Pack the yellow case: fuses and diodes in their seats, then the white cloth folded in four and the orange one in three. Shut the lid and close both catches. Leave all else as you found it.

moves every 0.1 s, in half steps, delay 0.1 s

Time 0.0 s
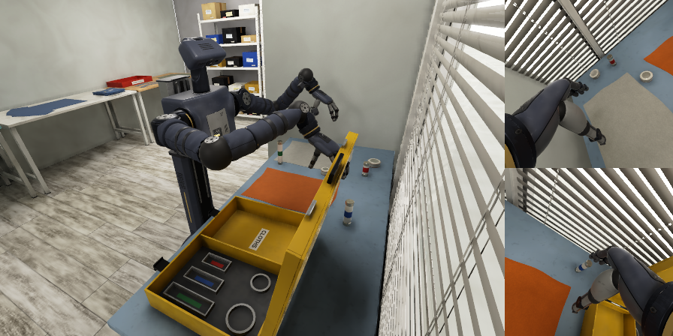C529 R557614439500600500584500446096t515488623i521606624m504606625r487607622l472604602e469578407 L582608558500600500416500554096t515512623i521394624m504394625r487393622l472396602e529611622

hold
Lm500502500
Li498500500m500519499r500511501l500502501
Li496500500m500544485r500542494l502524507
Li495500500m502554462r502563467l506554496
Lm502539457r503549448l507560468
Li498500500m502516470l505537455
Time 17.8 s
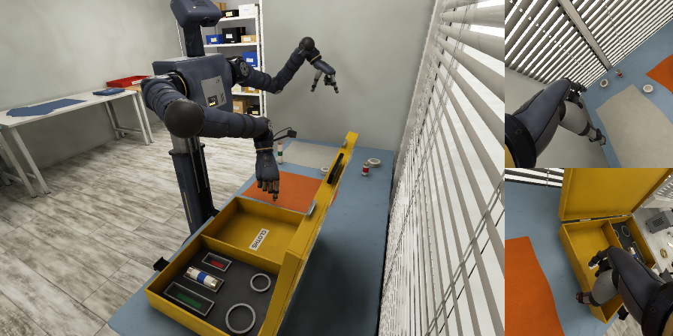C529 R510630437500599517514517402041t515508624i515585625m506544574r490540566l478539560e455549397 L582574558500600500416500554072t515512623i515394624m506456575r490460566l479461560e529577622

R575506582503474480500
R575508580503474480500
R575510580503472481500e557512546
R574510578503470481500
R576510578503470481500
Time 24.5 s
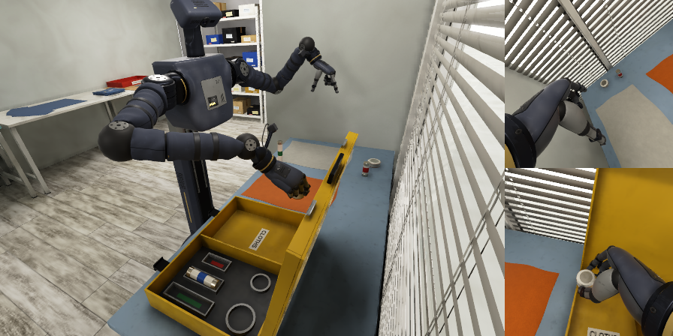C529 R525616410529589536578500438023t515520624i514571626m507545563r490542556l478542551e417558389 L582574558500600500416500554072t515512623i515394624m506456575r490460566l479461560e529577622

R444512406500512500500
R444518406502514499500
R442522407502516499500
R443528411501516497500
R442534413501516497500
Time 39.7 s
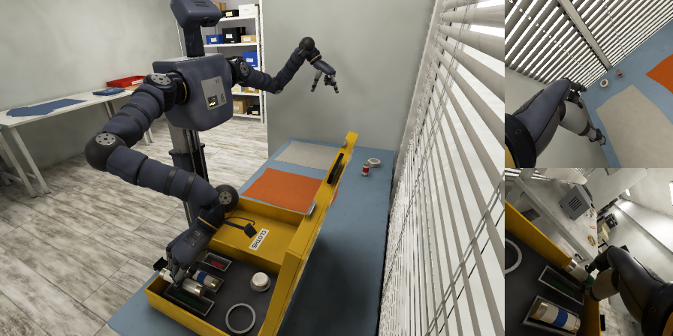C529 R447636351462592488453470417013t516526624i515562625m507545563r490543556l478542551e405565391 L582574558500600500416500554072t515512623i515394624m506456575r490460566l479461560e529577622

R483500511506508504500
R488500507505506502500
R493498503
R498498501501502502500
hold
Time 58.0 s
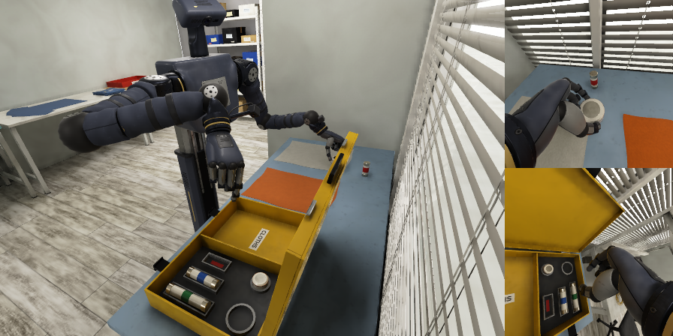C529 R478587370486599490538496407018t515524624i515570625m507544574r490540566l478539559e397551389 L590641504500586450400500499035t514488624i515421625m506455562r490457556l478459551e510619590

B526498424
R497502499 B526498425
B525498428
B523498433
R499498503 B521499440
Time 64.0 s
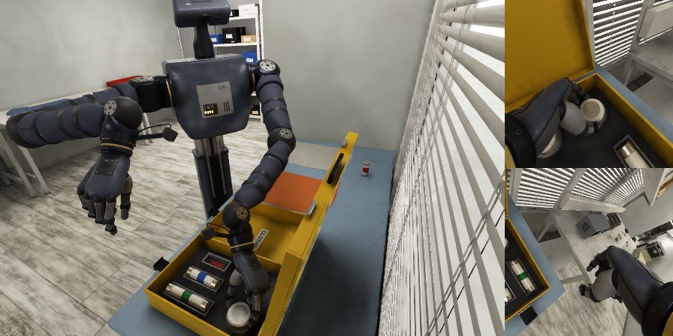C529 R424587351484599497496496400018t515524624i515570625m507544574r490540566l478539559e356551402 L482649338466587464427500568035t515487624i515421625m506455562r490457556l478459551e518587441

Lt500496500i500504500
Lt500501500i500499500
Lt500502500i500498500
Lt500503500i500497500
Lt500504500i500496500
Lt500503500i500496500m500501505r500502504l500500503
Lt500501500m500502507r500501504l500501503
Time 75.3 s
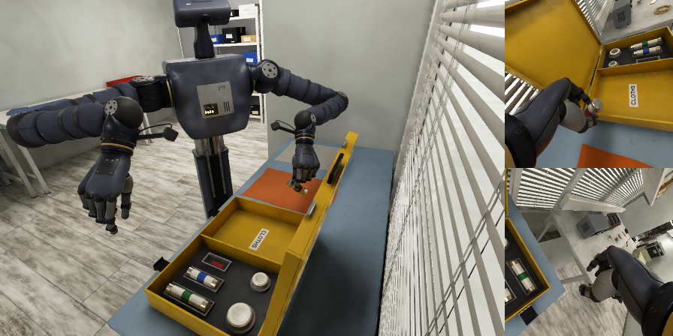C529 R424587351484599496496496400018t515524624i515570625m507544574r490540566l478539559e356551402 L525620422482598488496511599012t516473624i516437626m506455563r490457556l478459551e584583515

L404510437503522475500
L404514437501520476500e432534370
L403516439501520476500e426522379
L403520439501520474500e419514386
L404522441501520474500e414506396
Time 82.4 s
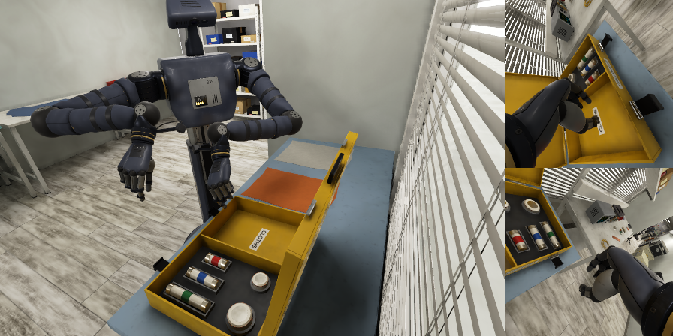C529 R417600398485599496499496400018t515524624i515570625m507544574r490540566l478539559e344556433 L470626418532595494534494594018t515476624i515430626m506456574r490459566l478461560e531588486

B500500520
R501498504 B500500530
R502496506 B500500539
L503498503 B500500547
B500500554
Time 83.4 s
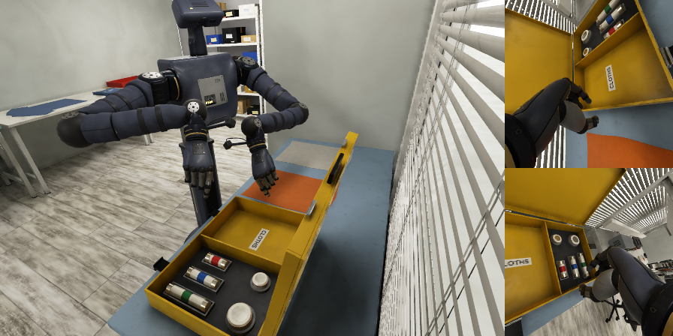C529 R463601398487599492530496405018t515524624i515570625m507544574r490540566l478539559e382556410 L507627434532595505503494600018t515476624i515430626m506456574r490459566l478461560e544588518

B500500582
B500500583
B500500584
B500500584
B500500582
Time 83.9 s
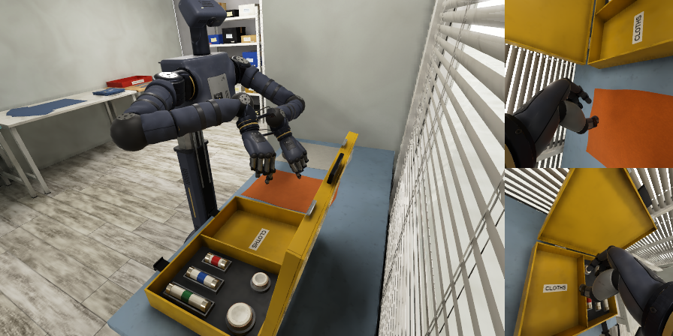C529 R504601413490599488558496418018t515524624i515570625m507544574r490540566l478539559e424556399 L535627460529595514472494596018t515476624i515430626m506456574r490459566l478461560e545588551

B500500579
B500500576
B499500572
B499500566
B500500559
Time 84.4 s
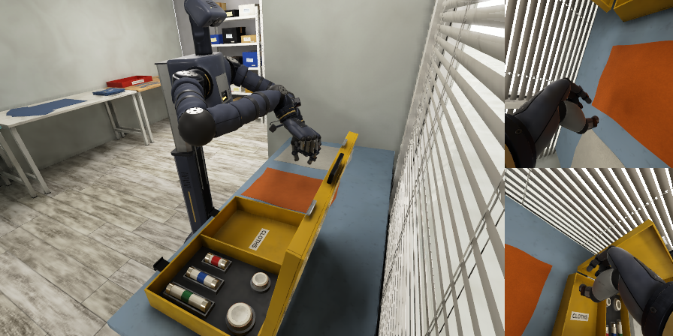C529 R537601438493599486579496438018t515524624i515570625m507544574r490540566l478539559e464556402 L554627492524595522446494584018t515476624i515430626m506456574r490459566l478461560e537588582

B500500552
B500500545
R499500498 L499500498 B500500537
B500500528
B500500519
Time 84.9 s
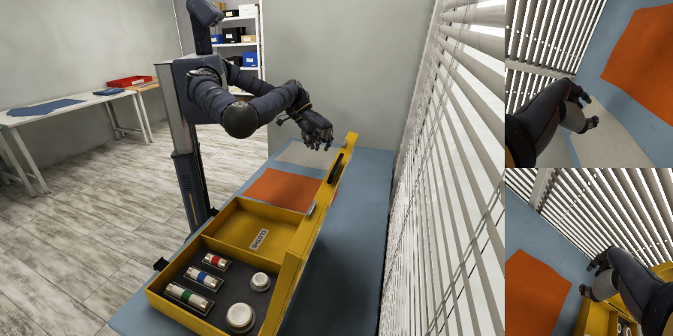C529 R554601458496599485589496454018t515524624i515570625m507544574r490540566l478539559e489556409 L560627515519595526432494573018t515476624i515430626m506456574r490459566l478461560e527588600

R497500497 L499500498500502500500 B500500510
L499500496
hold
hold
hold
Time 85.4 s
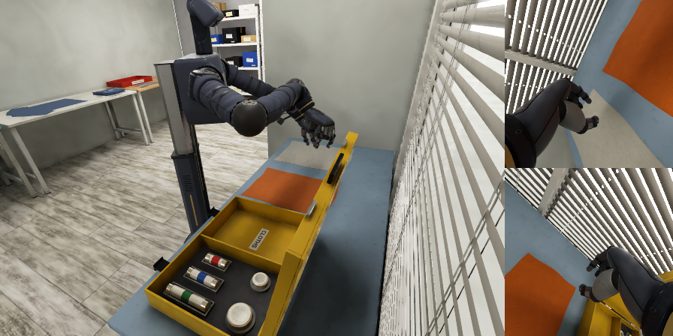C529 R557601462497599485590496457018t515524624i515570625m507544574r490540566l478539559e493556411 L561627519518595526430494571018t515476624i515430626m506456574r490459566l478461560e525588603

hold
Lt500501500i500498500m500500501
Lt500509502i501489502m499499510
Lt499521502i503479502m498486535
Lt500530499i505475499m498458546
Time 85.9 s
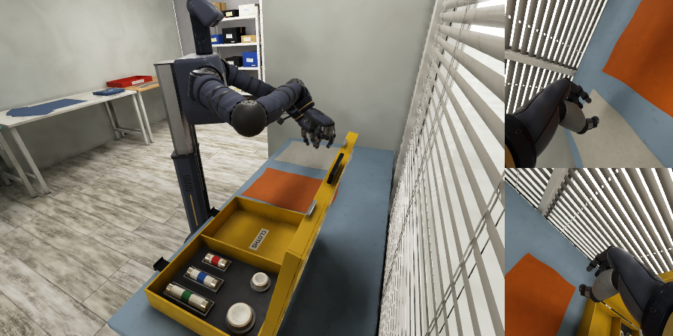C529 R557601462497599485590496457018t515524624i515570625m507544574r490540566l478539559e493556411 L561627519518595526430494571022t515479625i516426626m506457577r490459566l478461560e525588603

Lt500526497i506479497m500446537
Li505485497m502455515
Lm502475501
hold
Lm500496499
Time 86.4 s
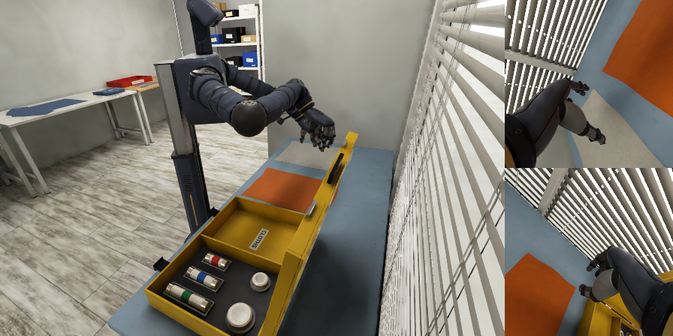C529 R557601462497599485590496457018t515524624i515570625m507544574r490540566l478539559e493556411 L561627519518595526430494571096t515511623i523394624m506398626r490459566l478461560e525588603

Rt500499501i500502501
Rt500491502i501510502m499501509
Rt500479502i503521502m498511533
Rt500472499i507528499m497542547
Rt501474497i506523497m500556537
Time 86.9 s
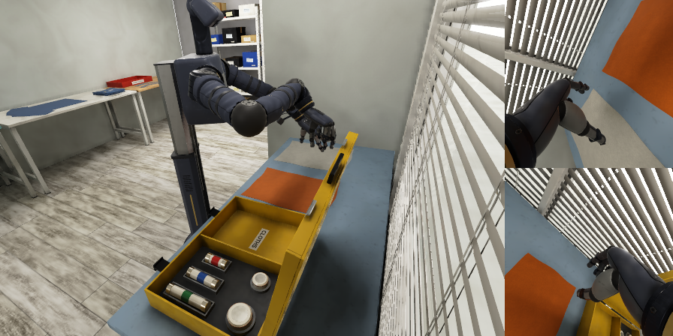C529 R557601462497599485590496457044t515509626i517587628m505548599r490540566l478539559e493556411 L561627519518595526430494571096t515512623i523394624m506394625r490459566l478461560e525588603

Ri505513497m502541516
Rm502523501
Rm501511499
hold
R500502504t499507501i500489501m500489500 L502502506t500493501i500508501m500509500
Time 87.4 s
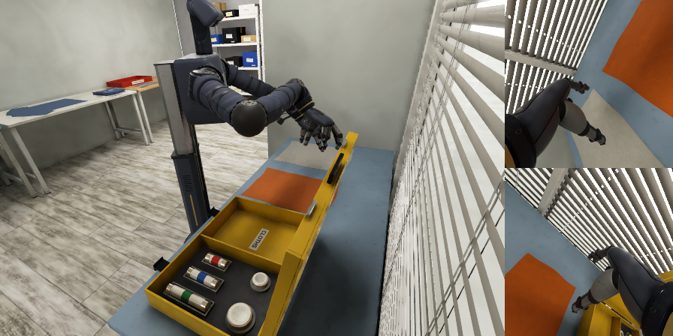C529 R557601462497599485590496457096t516488623i523605624m506605625r490540566l478539559e493556411 L561627519518595526430494571096t515512623i523394624m506394625r490459566l478461560e525588603

R501508513t499511501i500485501m500487500 L508504514498498501500t500489501i500512501m500513500
R504520531502498499500t500515501i500487500m500488500 L518508534494496502500t500486500i500513500m500513500
R507530551504498499500t500512500i500489500m500488500 L528512555493494503500t500488500i501511500m500513500
R507542568504498499500t500511500i500488500m500488500 L540518575489490504500t500487500i501512500m500512500
R507550579504498499500t500513500i500489500m500488500 L547522587487488505500t500487500i500512500m500512500
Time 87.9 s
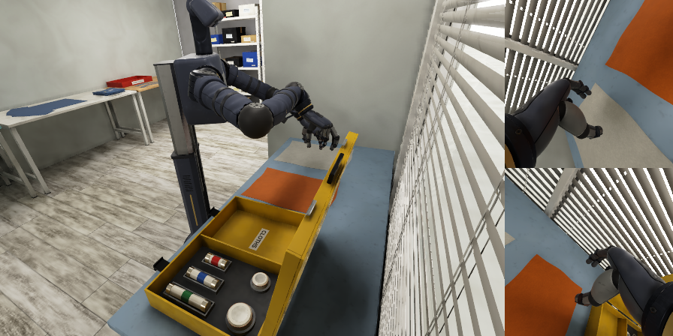C529 R558606470498599487591496458066t515505624i523586625m506586625r490540566l478539559e497559414 L565629527516596523427495569068t515495624i524412625m506412625r490459566l478461560e524589610

R510554584506498500500t500505500i500499500m500499500 L550526594488488507500t500496500i500501500m500501500
R508554585506498500500t500509500i500498500m500497500r500500498l500500499 L551524596488488507500t500492500i499502500m500503500r500500498l501499498e474494575
R508554585506496498500t500503500i500498500m500497500r499500500l500500501 L551524596487488505500t500497500i500504500m500504500r500501500l501500500e473492569
R508554585506496498500t500500499i500499500m500499500r500500501 L551524596487488505500i500505500e471492563
R510554586506498498500t500506499i500495499m500496499r500500499l501500500e545528564 L551526596487488505500t500498500i500502500m500501500r500500501
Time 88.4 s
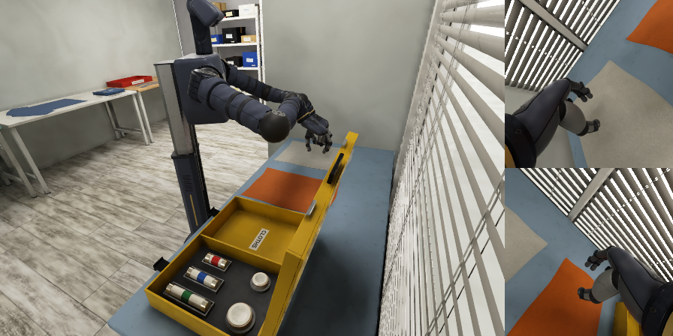C529 R560621492499600491592498460046t515517625i523578625m506578625r490540565l478539559e511569428 L578636552508599513420499560047t515483624i524421625m506421625r490460566l479461559e516589629

R510554586506498498500t500499500i501500500m501500500r500500501l501500500e543520567 L551524596487488505500t501491499i500504499m500504499r500499498l500499498
R510554584506496498500t500505500i500498500m500497500r500500499l500500499e539518566 L547526593488488507500t500498500i500502500m500501500r500499500l500499500
R508556585507496497500t500498500i500501500m500500501r500500501l500500501e536514570 L545528588487488505500t500503500i501500500r500500501
R508554581507498497500e532514569 L539532573489490504500i500499501l500500501
R508554576506498498500m500501500 L529534553493494503500i500499500
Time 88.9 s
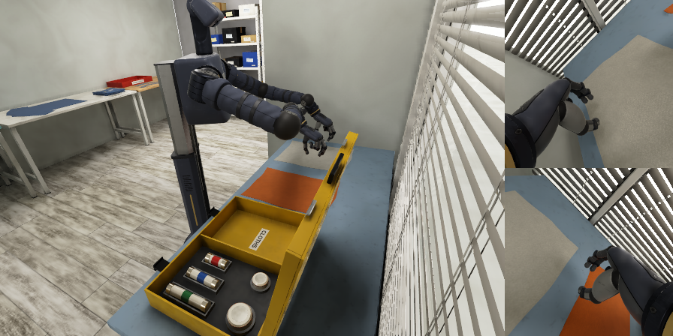C529 R562635516501600497593498462043t515518624i523576625m506576625r490540566l479539560e522575446 L591643576502600502414501551043t515481624i524424625m506424625r490460566l479460560e510587641

R505554562504498500500 L516534530496496501500
R504552543504498499500 L505528513
R503542525l500500499 L498516501
R499528509
R499516503 L499500498
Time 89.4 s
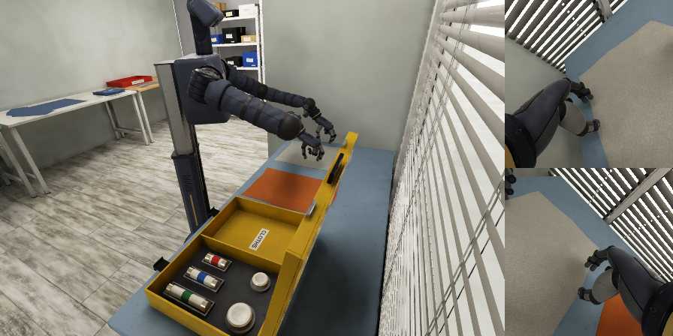C529 R564648528501600499593499463045t515517624i524577625m506577625r490540566l479539560e525582460 L594650582501600499413501549045t515483624i524423625m506424625r490460566l479461560e509589641

hold
hold
hold
Re504492500
Re515472505
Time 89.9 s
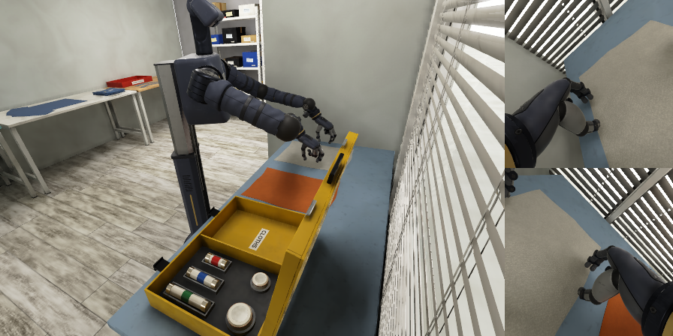C529 R564650528501600499593498463045t515517624i524577625m506577625r490540566l478539559e525583460 L594650582501600499413501549045t515483624i524423625m506424625r490460566l479461560e509589641

Re523454508
Re524448512
Re520454513
hold
hold
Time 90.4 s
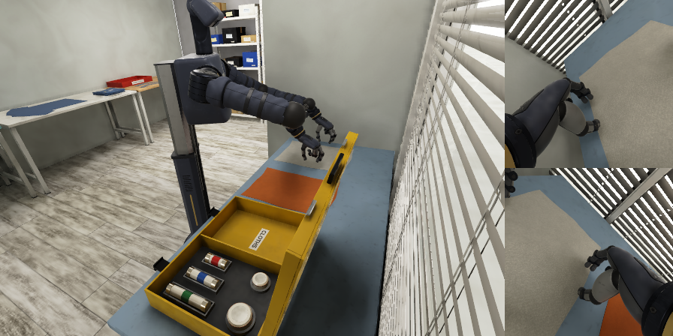C529 R564650528502600499593498463045t515517624i524577625m506577625r490540566l478539559e529573463 L594650582501600499413501549045t515483624i524423625m506424625r490460566l479461560e509589641

R499502498
R499510498 L500510500
R502520499 L500520500
R502530499 L500532500
R502536499500498500500 L500536500500498500500
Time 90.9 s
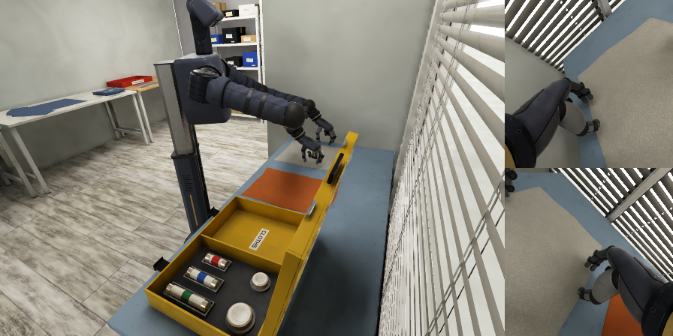C529 R564652528501600499593498463045t515517624i524577625m506577625r490540566l478539559e529573464 L594652581501600499413501549045t515483624i524423625m506424625r490460566l479461560e509589640

R500528500 L499528498
R500514500 L500514500
R500508500 L500508500
R500508500t501500501
hold
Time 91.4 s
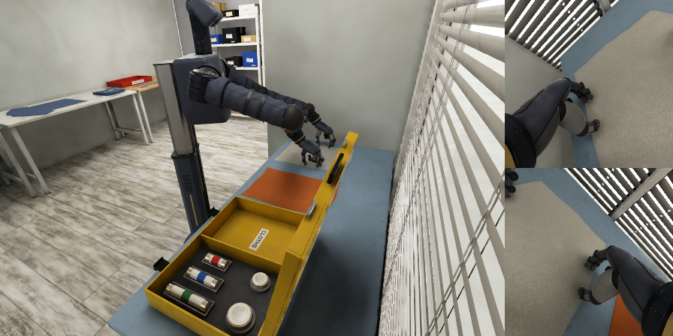C529 R564657528501600500593499464045t514517624i524577625m506577625r490540566l478539559e529575465 L594657581501600499412501548045t515484624i524423625m506424625r490460566l479461560e509591638

hold
Rt501505500i500496500m500495500 Lt500495500i500505500m500504500
L500510500
Ri500496500m500495500 Li500505500m500504500
Rt501505500i500496500m500495500 L501512502t501496500i500505500m500504500
Ri500496500m500495500 Lt501496500i500505500m500504500
Ri500496500m500495500 Li500505500m500504500
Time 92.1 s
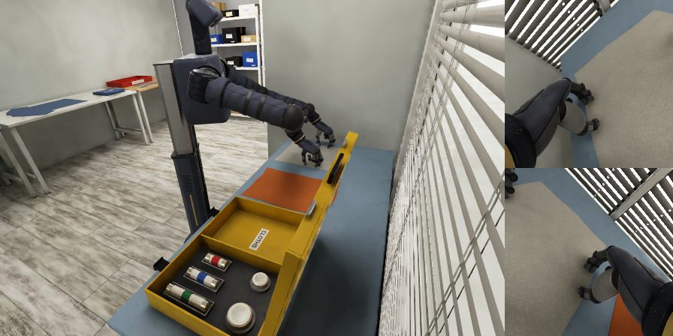C529 R564657528501600500593499464037t514519624i523572625m506571625r490540566l478539559e529575465 L594657581501600499412501548037t514481624i524429625m506429625r490460566l479461560e509592638

R502510499t500505500i500496500m500495500 Lt501496500i500505500m500504500
Ri500496500m500495500 Lt501496500i500505500m500504500
Rt501505500i500496500m500495500 L501514502t501496500i500505500m500504500
Rt501506500i500496500m500495500 Lt500495500i500505500m500504500
Rt501506500i500496500m500495500 L500514500i500506500m500504500
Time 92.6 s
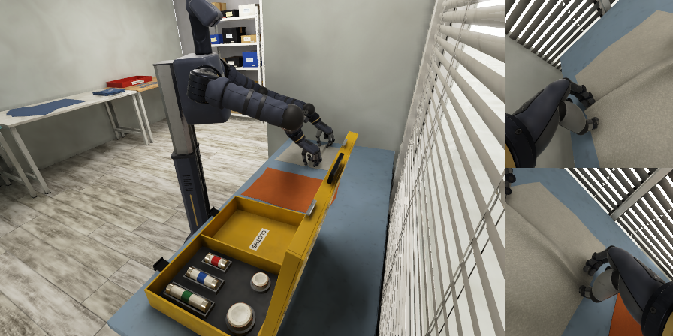C529 R564657529501600500593499464027t514522625i523565625m506563625r490540566l478539559e529576465 L594657581501600499412502548028t515479624i524436626m506435625r490460566l479461560e509592638

Rt501506500i500496500m500495500 Lt500495500i500506500m500504500
Rt501506500i500496500m500495500 Lt501495500i500506500m500504500
Rt501507500i500496500m500495500 Lt501495500i500506499m500504500
Rt501507500i500496500m500495500 Lt501495500i500506499m500504500
Rt501507500i500496500m500495500 Lt501495500i500505500m500504500
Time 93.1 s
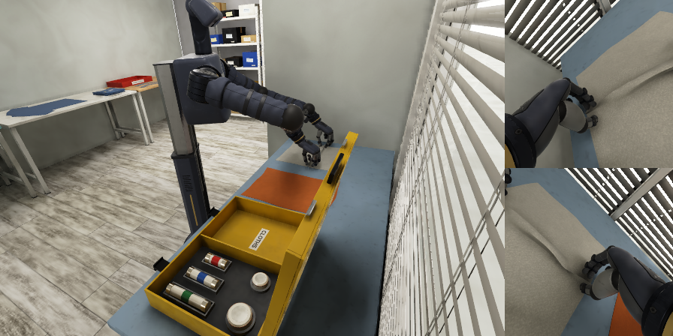C529 R564656529501600500593499464014t514528625i524559625m506555625r490540566l478539559e529576465 L594657581502600499412502548015t514473624i524445625m506442625r490460566l479461560e509592638

Rt500507499i500496500m500494499 Lt501494500i499504500m500504500
Rt500503499i500495500m500494499 Lt501494500i499505499m500504500
Rt500502499i500495500 Lt501498500i499505499m500504500
Ri500495500m500499500 Lm500504500
Ri500495499 Lm500505500
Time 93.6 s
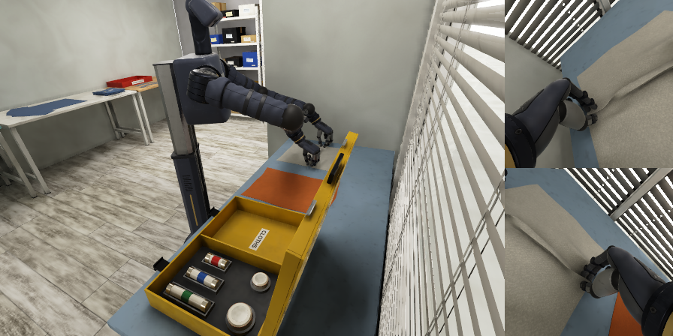C529 R564656528502600500593498464005t515531625i524552626m507549626r490540566l478539559e529576465 L594657581501600499412502548006t514471625i524451625m506448625r490460566l479461560e509592638

Rt500510498i499497499m499496498 L501514502t501496499i500499500m500501500
Rt502523493i497492497m498489495r500500497l501500498 Lt502483496i498505498m500505497r500500498l500500499
R501512497t504534486i496488494m498484491 Lt504470489i496511495m499511493r500500497l500500497
Rt503534483i496485492m499484490r500500497l501500497 Lt505463483i495516492m498515490r500500497l501500497
Rr500500497 Lr500500497
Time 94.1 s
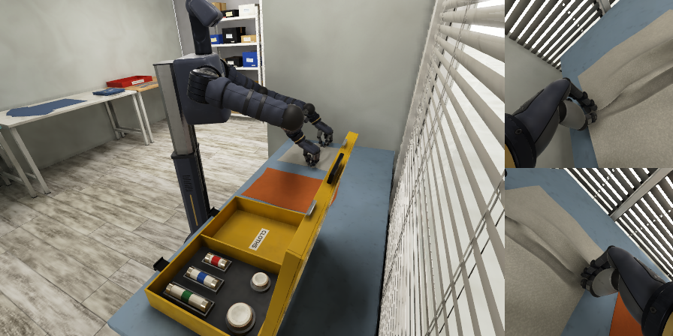C529 R564657529502600500593498464000t516536624i523548625m503546625r490540564l479539558e529576465 L594657581501600499413502548001t514467624i523453625m506450625r490460565l478461558e509592638

R500512496i496484492r500500497l500500498 Lt504471486r500500497l501499498
Rt503533484m498484490r500500497l500500498 Li496514493m499509495r500500497l501499498
Ri496483492r500500497l500501498 Lt505474487r500500497l500500498
Rl500501498 Lt505473487i495515492r500500497l500500498
Rr500501497l500501498 Lm499510494l500500498
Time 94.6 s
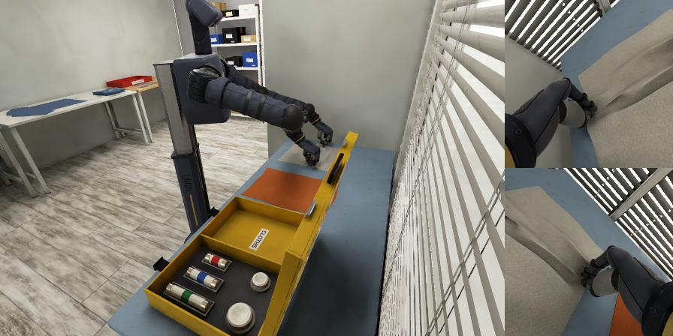C529 R564657529502600500593498464000t516537624i523549625m506546625r490540560l479540554e529576465 L594657581502600499413502548000t515458622i523455624m505457621r490460560l479460555e508592638

Rl500501498 Lt505472486r500499498l500499498
L502502499500500500500t504475487i495512493m499508495l500500499
Rr500501499l500501499 Lt502490495i500499499m501494500r500500502l501500502
Lt500513501i502482502m501475504r500501506l500501503
Rr499501499 Lt499526503i501474502m501472504r500500505l501502504
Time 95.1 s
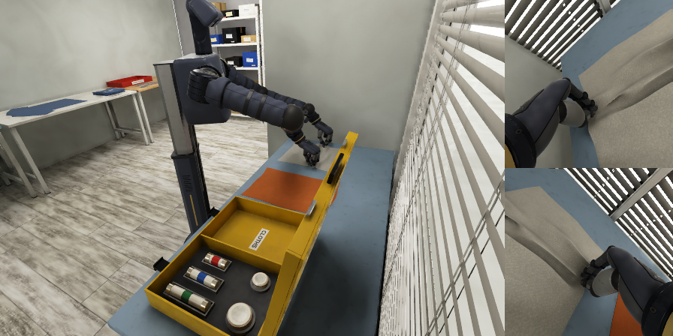C529 R564657529502600500593498464000t516537624i523548625m506546625r490541557l478541552e529576465 L594657581502600499412502548000t515457622i524453624m506456621r490459558l479460553e508592638

Rr499501499 Lt499527504i499473501m501479503r500500503l501502503
Rr500502499 L503506501t500515501i498476499m500484501r500500502l500501503
Li497483498m499488500r500500502l500500502
Rr500501500 Lt500504500i498492499m499490500r500500502
Li500503501m500498500l500499501
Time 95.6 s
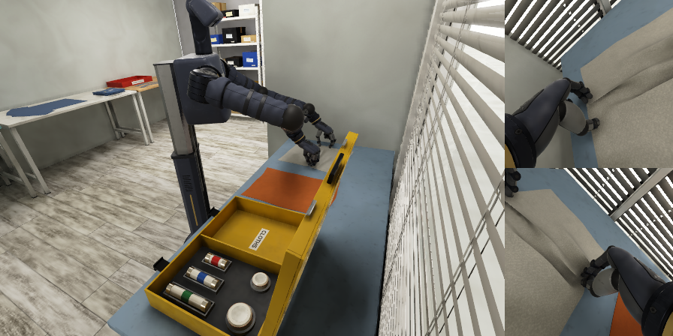C529 R564657529502600500593498464000t516537624i523548625m506546625r490543556l478542551e529576465 L594657581502600499412502548045t515481624i523419624m506423625r490460564l479462558e508592638

Lt500504500i501506501m500503500
Lt500497500i501502501m500501500
L499510503501500502500t500490499i501502500m500502499r500500499l500500499
L499512503t501484498i500504500m500505499r500500497l501500497
Lt501485497
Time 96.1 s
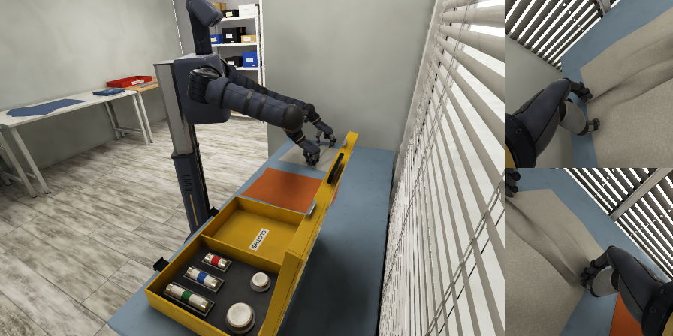C529 R564657529502600500593498464000t516537624i523548625m506546625r490543556l478542551e529576465 L594657581501600499412502548044t515480624i523421625m506421625r490460565l479461559e509592638

Lt500492499i500504500r500500497l501499497
Lt500499501m500502500r500500497
Lt499503501i500502500m500501500l500500498
Lt500503501r500499497l500500498
Lt500504501m500500501r499499499
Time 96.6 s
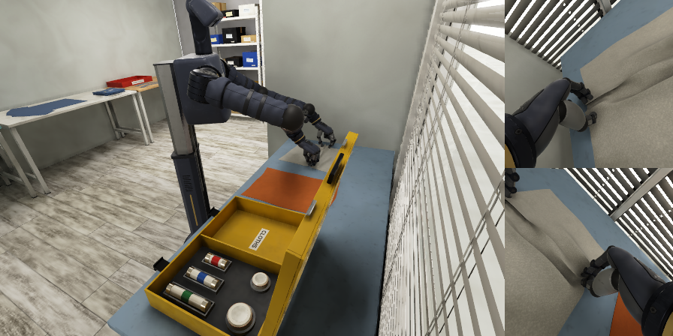C529 R564657529502600500593498464000t516537624i523548625m506546625r490543556l478542551e529576465 L594657581502600498412502548027t516468623i523424625m506427624r491460560l479460554e508592638

Lt500504501i500501500l500500501
Lr500500502l500500502
Lt500504501m500499500r500500503l500500503
L499506503
L499496503t500504501r500500502l500500502
L498488501i500500501
L499486496i500499500r500500501
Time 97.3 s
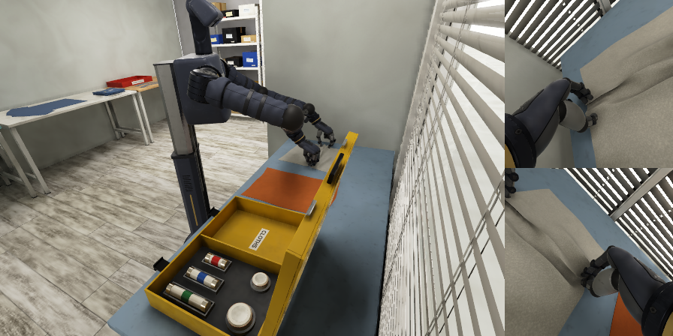C529 R564657529502600500593498464000t516537624i523548625m506546625r490543556l478542551e529576465 L594657582501600499412502548031t515471623i523425625m506426625r490459563l478460557e508592638

L500490494t500511501i500498500m500497501r500500502l501501503
hold
Lm500498500r500500502l500500501
L502500499
hold
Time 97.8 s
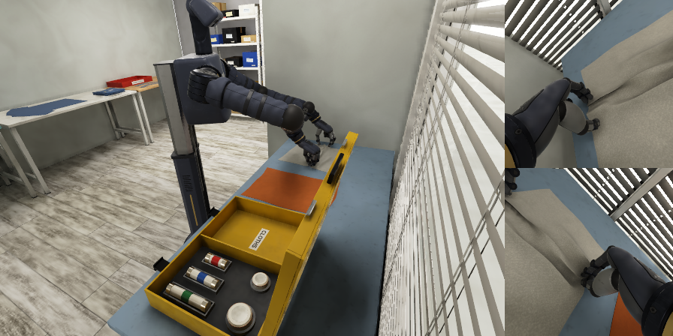C529 R564657529502600500593498464000t516537624i523548625m506546625r490543556l478542551e529576465 L593654581501600499412501548044t515482625i523423625m506423626r490459565l479461560e508591639

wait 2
L503502501
hold
L504502499
hold
L502502499
hold
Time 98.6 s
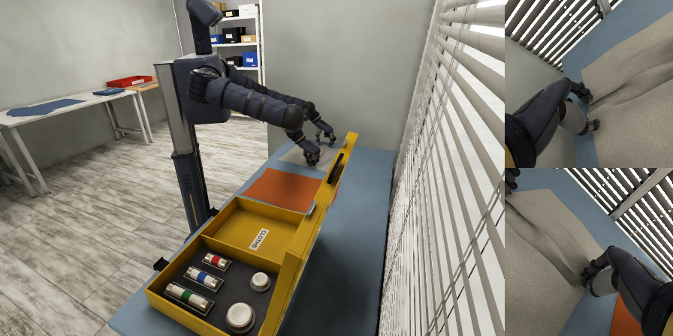C529 R564657529502600500593498464000t516537624i523548625m506546625r490543556l478542551e529576465 L594654581501600499412501548045t515483625i523423625m506423625r490459566l478461559e509591639

L502506499
L502512499
L502516499
L500516500
L499512498
L502510499
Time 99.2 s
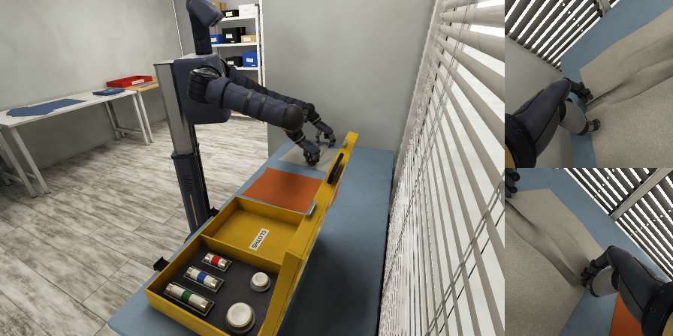C529 R564657529502600500593498464000t516537624i523548625m506546625r490543556l478542551e529576465 L594657581501600499412502548045t515483625i523423625m506423625r490459566l478461559e508592638

L502512499
hold
hold
Lt500499499
Lt500493500i500505500m500505500
Lt500494500
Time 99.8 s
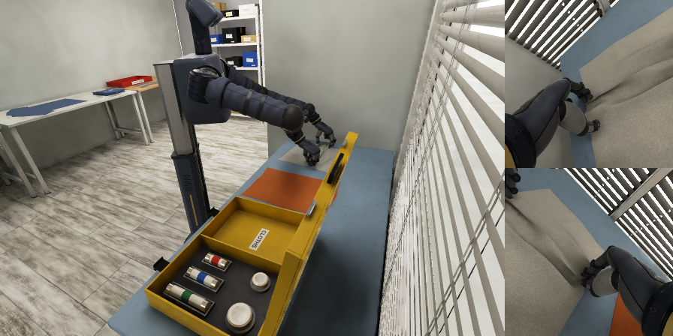C529 R564657529502600500593498464000t516537624i523548625m506546625r490543556l478542551e529576465 L594657581501600499412501548045t515484624i523423625m506423625r490459566l478461559e509592638

L500512500i500505500m500505500
L500514500t501495500i500505500m500505500
Li500505500m500505500
Lt501495500i500505500m500505500
Lt501495500i500505500m500505500
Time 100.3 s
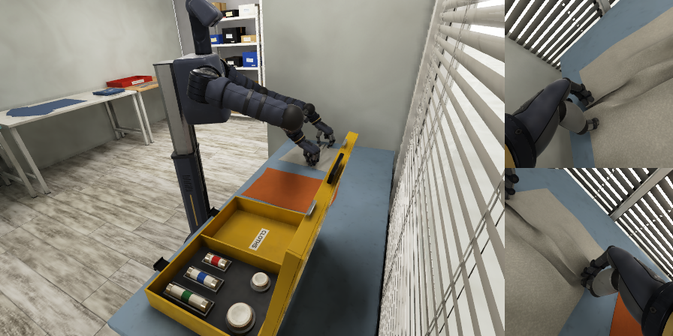C529 R564657529502600500593498464000t516537624i523548625m506546625r490543556l478542551e529576465 L594657581501600499412501548032t514479625i523431625m506432625r490459566l478461559e509592638

Lt501494500i500505500m500505500
Lt501494500i500505500m500505500
Lt501494500i500505500m500505500
L499514503t501493500i500505500m500505500
Lt501493500i500506500m500505500
